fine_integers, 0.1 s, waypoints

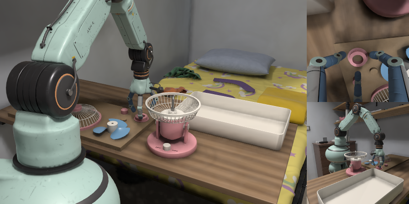R 512 -155 52, 0 0 -100, -50 87 -1, 64, tips 0 -40 146, 35 20 147, -34 20 146. Base. Camera -675 -297 628, 91 7 -41, 8 -100 0
51173,-15536,5228,-8132,30326,-79,6416,0,-4041,14626,3475,1993,14659,-3446,1985,14650,0,0,0

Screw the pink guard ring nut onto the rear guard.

51052,-15265,4622,-7897,30372,-83,6457,0,-4068,14631,3513,2008,14665,-3484,2002,14656,1,22,-1
